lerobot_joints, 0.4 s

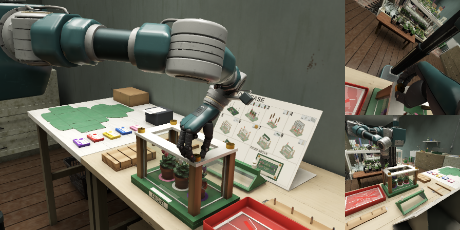R joints 89 64 -107 96 -67 98 44, 393 -314 213, 0 -1 -100, -97 25 -1, 18, tips 16 30 124, 24 62 125, 6 64 125, -10 43 56, -22 42 51. Torso joints 862. Base. Camera -139 -849 565, 61 73 -30, 77 -64 1
{"j1.pos": 88.6, "j2.pos": 64.1, "j3.pos": -107.2, "j4.pos": 95.5, "j5.pos": -67.0, "j6.pos": 98.1, "j7.pos": 44.3, "grip.pos": 18, "thumb_x.pos": 15.9, "thumb_y.pos": 30.2, "thumb_z.pos": 124.3, "index_x.pos": 23.7, "index_y.pos": 61.8, "index_z.pos": 125.1, "middle_x.pos": 5.6, "middle_y.pos": 63.8, "middle_z.pos": 124.6, "ring_x.pos": -9.8, "ring_y.pos": 42.7, "ring_z.pos": 55.8, "little_x.pos": -21.8, "little_y.pos": 41.7, "little_z.pos": 51.0, "t1.pos": 861.5, "forward.pos": 0.0, "left.pos": 0.0, "turn_left.pos": 0.0}

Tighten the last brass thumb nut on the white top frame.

{"j1.pos": 84.9, "j2.pos": 77.6, "j3.pos": -103.1, "j4.pos": 98.7, "j5.pos": -56.2, "j6.pos": 75.7, "j7.pos": 78.8, "grip.pos": 3, "thumb_x.pos": 16.5, "thumb_y.pos": 41.2, "thumb_z.pos": 121.2, "index_x.pos": 23.2, "index_y.pos": 56.0, "index_z.pos": 123.4, "middle_x.pos": 5.5, "middle_y.pos": 60.6, "middle_z.pos": 123.5, "ring_x.pos": -10.0, "ring_y.pos": 42.6, "ring_z.pos": 55.7, "little_x.pos": -21.3, "little_y.pos": 41.5, "little_z.pos": 51.3, "t1.pos": 861.5, "forward.pos": 0.0, "left.pos": 0.1, "turn_left.pos": 0.0}
